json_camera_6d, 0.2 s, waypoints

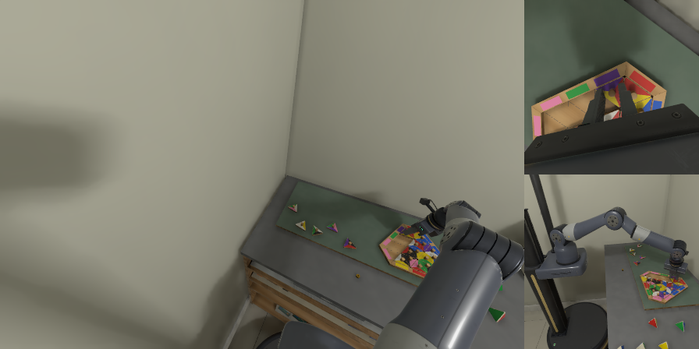R 661 255 806, -13 54 83, 91 -27 32, 24. Base. Camera 768, 0 -75 -66
{"arm": {"position": [0.661, 0.255, 0.806], "rotation": [-0.393, -0.796, 0.460, 0.910, -0.266, 0.318], "gripper": 0.024}, "base": [0.000, 0.000, 0.000]}

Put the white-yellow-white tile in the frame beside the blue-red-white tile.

{"arm": {"position": [0.657, 0.243, 0.796], "rotation": [-0.378, -0.800, 0.466, 0.917, -0.255, 0.306], "gripper": 0.024}, "base": [0.000, 0.000, 0.000]}
